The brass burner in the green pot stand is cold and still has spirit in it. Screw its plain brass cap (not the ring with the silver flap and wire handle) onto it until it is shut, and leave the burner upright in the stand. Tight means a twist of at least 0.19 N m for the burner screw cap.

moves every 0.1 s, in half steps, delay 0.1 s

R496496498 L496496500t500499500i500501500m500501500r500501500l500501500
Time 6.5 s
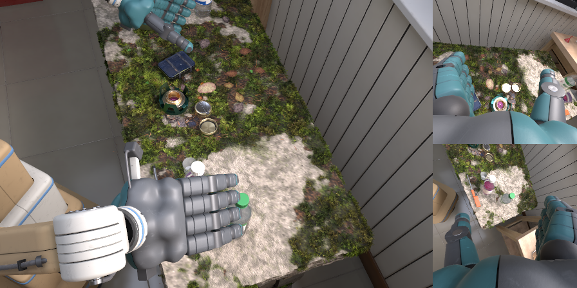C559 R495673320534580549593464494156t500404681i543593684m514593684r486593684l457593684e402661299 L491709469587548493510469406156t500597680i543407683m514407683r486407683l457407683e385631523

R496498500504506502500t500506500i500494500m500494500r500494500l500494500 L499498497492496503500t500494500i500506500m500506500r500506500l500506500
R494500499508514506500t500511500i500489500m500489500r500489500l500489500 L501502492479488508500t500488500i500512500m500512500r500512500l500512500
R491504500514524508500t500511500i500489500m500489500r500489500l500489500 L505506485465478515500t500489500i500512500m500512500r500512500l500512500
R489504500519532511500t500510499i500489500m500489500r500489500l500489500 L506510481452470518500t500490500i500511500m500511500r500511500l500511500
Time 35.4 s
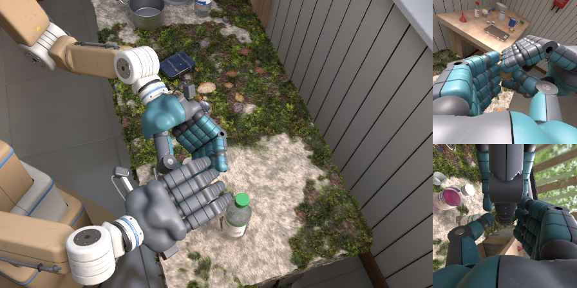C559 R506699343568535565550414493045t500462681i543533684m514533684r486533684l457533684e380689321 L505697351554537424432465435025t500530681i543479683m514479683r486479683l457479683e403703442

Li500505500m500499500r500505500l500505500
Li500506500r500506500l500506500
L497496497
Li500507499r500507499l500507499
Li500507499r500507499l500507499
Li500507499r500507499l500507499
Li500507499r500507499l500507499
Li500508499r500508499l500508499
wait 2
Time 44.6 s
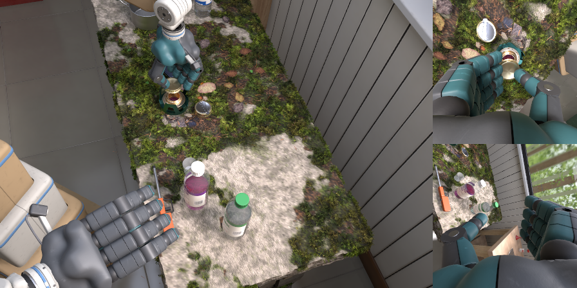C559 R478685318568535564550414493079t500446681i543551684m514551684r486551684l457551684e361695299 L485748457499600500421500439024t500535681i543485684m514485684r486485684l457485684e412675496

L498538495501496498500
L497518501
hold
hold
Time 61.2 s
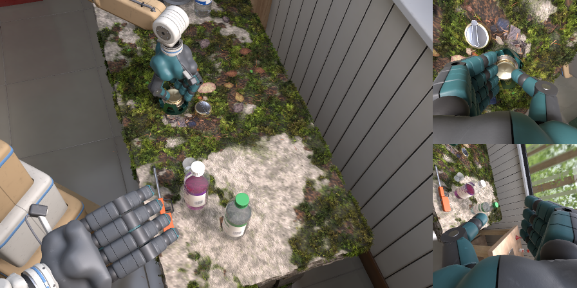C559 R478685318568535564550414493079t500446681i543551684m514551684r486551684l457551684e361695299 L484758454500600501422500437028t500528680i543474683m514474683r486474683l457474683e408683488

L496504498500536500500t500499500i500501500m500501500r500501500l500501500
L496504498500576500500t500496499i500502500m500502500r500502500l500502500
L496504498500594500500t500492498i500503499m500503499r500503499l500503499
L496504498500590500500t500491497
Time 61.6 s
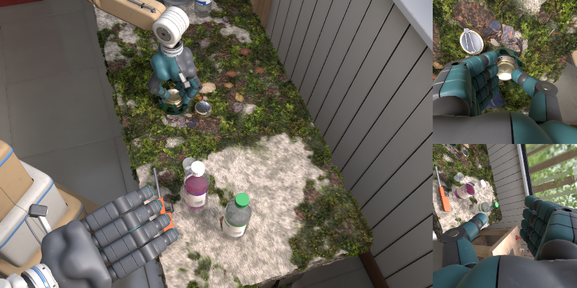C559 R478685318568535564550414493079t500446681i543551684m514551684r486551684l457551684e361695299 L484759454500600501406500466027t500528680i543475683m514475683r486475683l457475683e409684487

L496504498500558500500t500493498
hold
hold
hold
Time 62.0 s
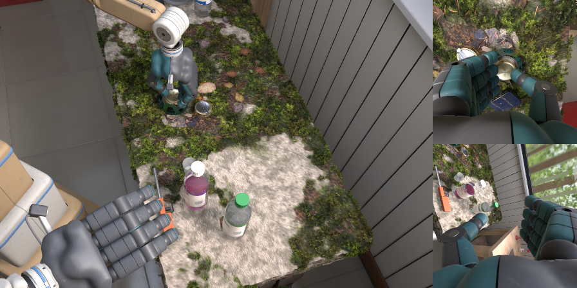C559 R478685318568535564550414493079t500446681i543551684m514551684r486551684l457551684e361695299 L484759454500600501400500499026t500527679i543475683m514475683r486475683l457475683e408684487

L496496500498502499500t500494498
L496492500498496499500t500497500i500501500m500501500r500501500l500501500
L496490498500462500500t500501500i500499500m500499500r500499500l500499500
L496492498500426500500t500503501
L496494498500410500500
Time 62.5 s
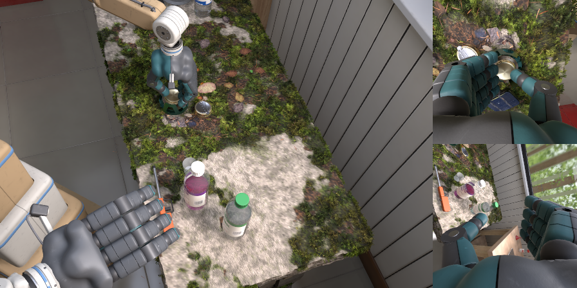C559 R478685318568535564550414493079t500446681i543551684m514551684r486551684l457551684e361695299 L484758454500600500401500488025t500526679i543475683m514475683r486475683l457475683e408683488

L497498501500414500500
L498502499501444498500
L498508499501486498500t500497500i500502500m500502500r500502500l500502500
L496506498500538500500t500499500i500500501m500500501r500500501l500500501
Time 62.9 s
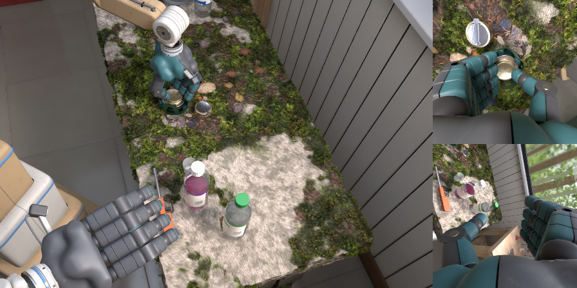C559 R478685318568535564550414493079t500446681i543551684m514551684r486551684l457551684e361695299 L484759454500600500424500435029t500529680i543474683m514474683r486474683l457474683e408683488

L498504499500576500500t500496499i500501500m500501500r500501500l500501500
L497504501500594500500t500492498i500503499m500503499r500503499l500503499
L497504501500590500500t500491497i500504499m500504499r500504499l500504499
L496498500500558500500t500495498i500502499m500502499r500502499l500502499
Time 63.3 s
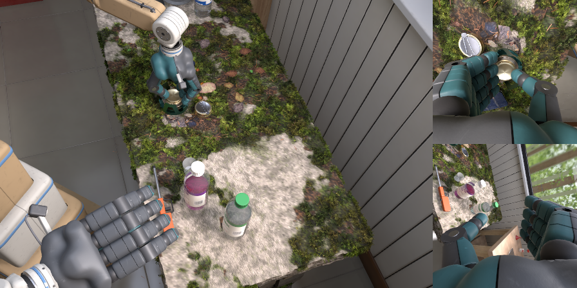C559 R478685318568535564550414493079t500446681i543551684m514551684r486551684l457551684e361695299 L484759454500600500401500483026t500527680i543475683m514475683r486475683l457475683e408683488

L496492498500516500500t500499500i500500499m500500499r500500499l500500499
L496492498500466500500t500502500i500499500m500499500r500499500l500499500
L496492498500426500500t500503501r500498501
L496494500500408500500
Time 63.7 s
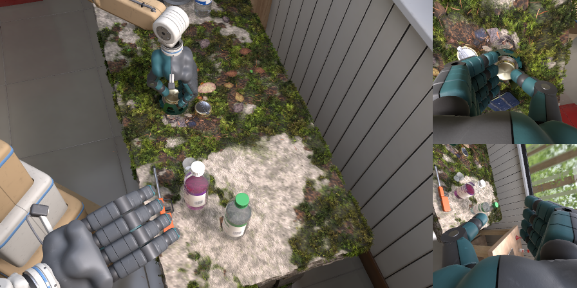C559 R478685318568535564550414493079t500446681i543551684m514551684r486551684l457551684e361695299 L484759454500600500401500488026t500527680i543475683m514475683r486475683l457475683e408683488

L497496501501412498500
L498502499501444498500
L498508499500488500500t500497500i500502500m500502500r500502500l500502500
L498506499500538500500t500498500i500501500m500501500r500501500l500501500
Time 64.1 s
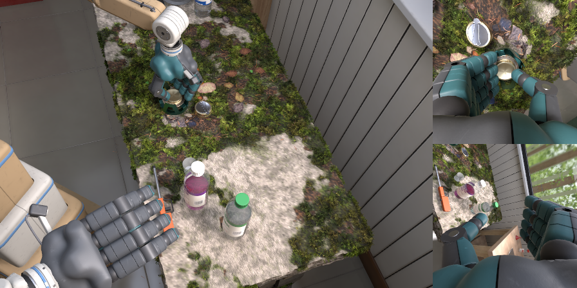C559 R478685318568535564550414493079t500446681i543551684m514551684r486551684l457551684e361695299 L484759454500600501423500436029t500529680i543474683m514474683r486474683l457474683e408683488

L498504499500576500500t500495499i500501500m500501500r500501500l500501500
L496504498500594500500t500492497i500503499m500503499r500503499l500503499
L498504499500590500500t500491497
L496498498500556500500t500495499i500502500m500502500r500502500l500502500
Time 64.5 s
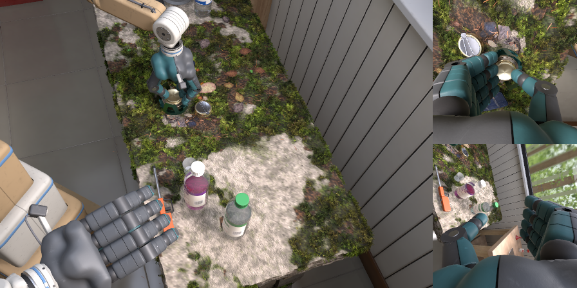C559 R478685318568535564550414493079t500446681i543551684m514551684r486551684l457551684e361695299 L484759454500600500403500475026t500527680i543475683m514475683r486475683l457475683e409684488

L496492500500516500500t500499500i500499500m500499500r500499500l500499500
L496490500500466500500t500503501
L496492498500426500500i500499500m500499500r500499500l500499500
L496494498501408498500
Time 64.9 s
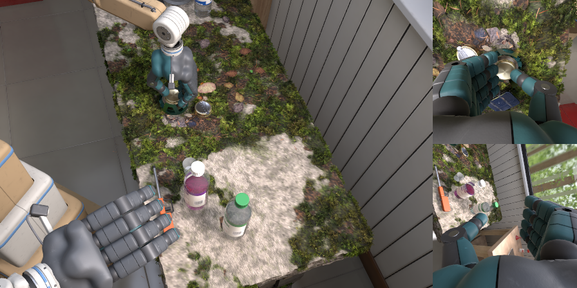C559 R478685318568535564550414493079t500446681i543551684m514551684r486551684l457551684e361695299 L484758454500600500402500480026t500527680i543475683m514475683r486475683l457475683e408683488

L498498499501412498500
L498504499500444500500
L498508499500488500500t500497500i500502500m500502500r500502500l500502500
L498504499500538500500t500499500i500500501m500500501r500500501l500500501
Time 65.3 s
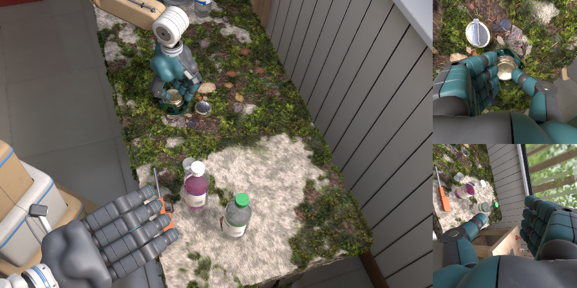C559 R478685318568535564550414493079t500446681i543551684m514551684r486551684l457551684e361695299 L484759454499600501424500435028t500529680i543474683m514474683r486474683l457474683e409684487

L496504498500576500500t500495499i500501500m500501500r500501500l500501500
L496504500500592500500t500494498i500502499m500502499r500502499l500502499
L497504501500590500500
L496498498500558500500t500497499i500501499m500501499r500501499l500501499
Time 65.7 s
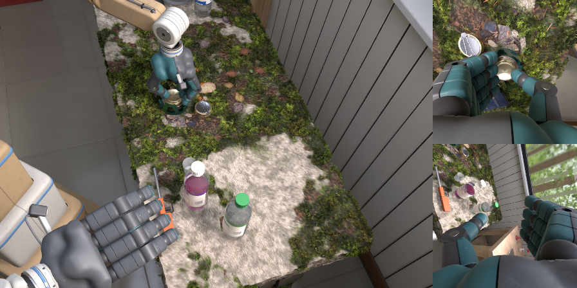C559 R478685318568535564550414493079t500446681i543551684m514551684r486551684l457551684e361695299 L484759454500600501401500483026t500527680i543475683m514475683r486475683l457475683e408684487

L496492498500516500500t500501500i500499500m500499500r500499500l500499500
L496490500500466500500t500503501
L496492500498426499500
L496496498498408499500
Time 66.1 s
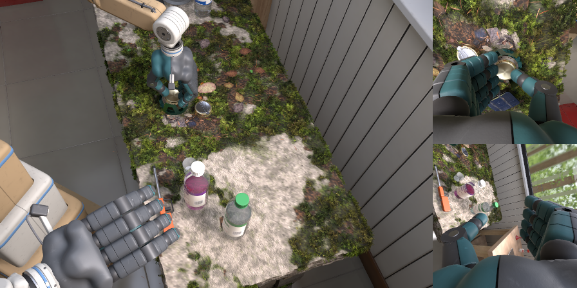C559 R478685318568535564550414493079t500446681i543551684m514551684r486551684l457551684e361695299 L484758454500600501402500481027t500528680i543475683m514475683r486475683l457475683e408683488

L498496499501412498500
L498502499501446498500
L498508499500488500500t500497500i500502500m500502500r500502500l500502500
L497506501500538500500t500499499i500499500m500499500r500499500l500499500
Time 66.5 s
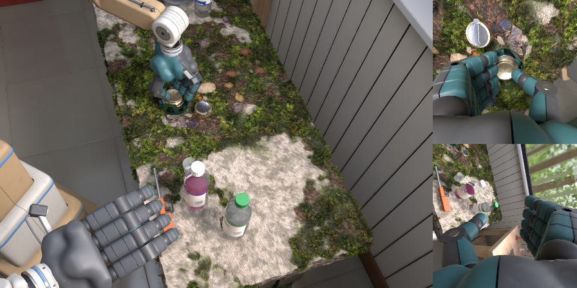C559 R478685318568535564550414493079t500446681i543551684m514551684r486551684l457551684e361695299 L484759454500600500423501436029t500529680i543474683m514474683r486474683l457474683e408683488

L497504501500576500500t500496499i500501500m500501500r500501500l500501500
L495504502502592501500t500493498i500502500m500502500r500502500l500502500
L495504502502588501500t500492498
L496504500500558500500
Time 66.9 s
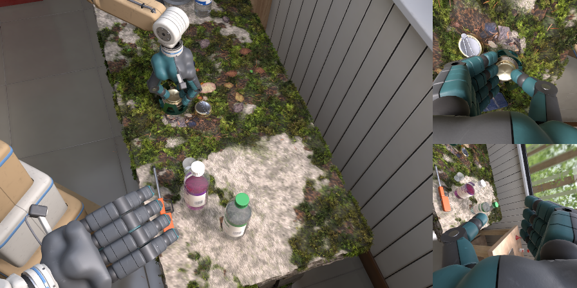C559 R478685318568535564550414493079t500446681i543551684m514551684r486551684l457551684e361695300 L484759454500600501401500483026t500526679i543475683m514475683r486475683l457475683e408684487

Li500502499r500502499l500502499
hold
hold
L496498500t500494498
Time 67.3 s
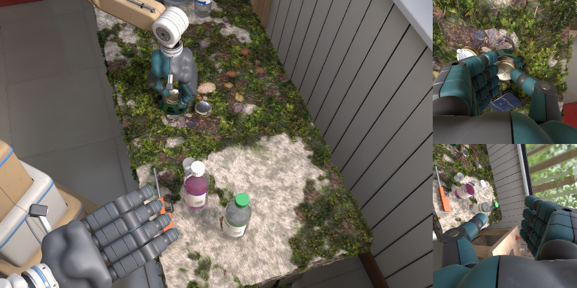C559 R478685318568535564550414493079t500446681i543551684m514551684r486551684l457551684e361695300 L484759454500600500400500499026t500526679i543475683m514475683r486475683l457475683e408684488

L496492500500496500500t500498500i500501500m500501500r500501500l500501500
L496490500500462500500t500502500i500499500m500499500r500499500l500499500
L496492498500426500500t500503501
L496494498500410500500
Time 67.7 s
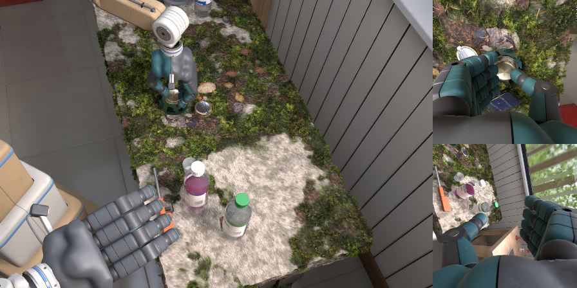C559 R479685318568535564550414493079t500446681i543551684m514551684r486551684l457551684e361695299 L484759454500600500401500487025t500526679i543475683m514475683r486475683l457475683e408683488

L498496499501414498500
L498500499501446498500
L498502499
L498502499500498500500
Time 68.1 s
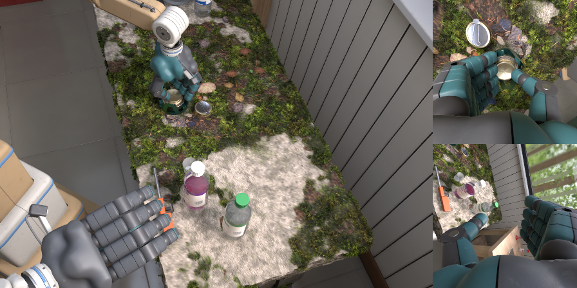C559 R478685318568535564550414493079t500446681i543551684m514551684r486551684l457551684e361695299 L484759454500600501424500435029t500528680i543474683m514474683r486474683l457474683e408684488

Lt500501500
hold
Lt500498500i500502500m500502500r500502500l500502500
Lt500496500i500504500m500504500r500504500l500504500
hold
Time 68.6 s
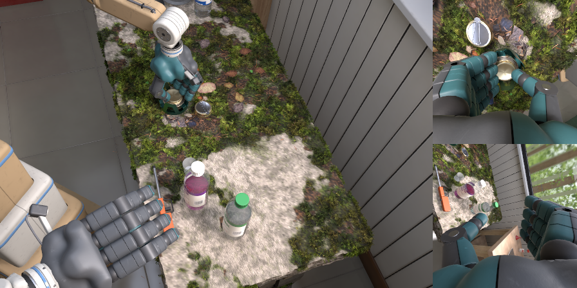C559 R478685318568535564550414493079t500446681i543551684m514551684r486551684l457551684e361695299 L484759454500600501424500435028t500529680i543474683m514474683r486474683l457474683e408684488

Lt500496500i500504500m500499500r500499500l500504500
Lt500501500i500501500m500501500r500501500l500501500
Lt500496499i500502500m500502500r500502500l500502500
Lt500495498i500502499m500502499r500502499l500502499
